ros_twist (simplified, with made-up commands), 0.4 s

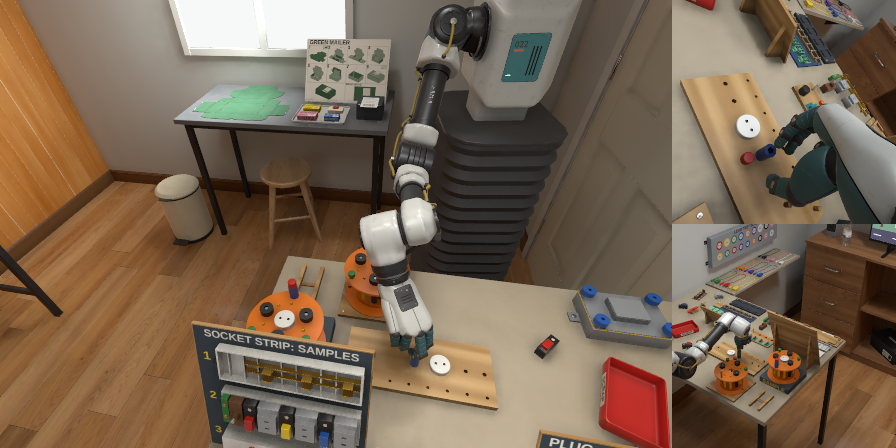R 611 -298 78, -1 0 -100, 90 44 -1, 31, tips 15 24 125, 24 70 125, 6 70 125, -10 40 66, -21 39 60. Base. Camera 978 -398 685, -76 -6 -65, -5 100 -4

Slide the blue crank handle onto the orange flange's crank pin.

twist: {linear: {x: 0.032, y: 0.029, z: -0.038}, angular: {x: 0.01, y: 0.01, z: 0.05}}
gripper: {position: 0.031}
thumb: {thumb_x: 0.000, thumb_y: 0.000, thumb_z: 0.000}
index: {index_x: 0.000, index_y: 0.000, index_z: 0.000}
middle: {middle_x: 0.000, middle_y: 0.000, middle_z: 0.000}
ring: {ring_x: 0.000, ring_y: 0.000, ring_z: 0.000}
little: {little_x: 0.000, little_y: 0.000, little_z: 0.000}
cmd_vel: {linear: {x: 0.000, y: 0.000}, angular: {z: 0.000}}
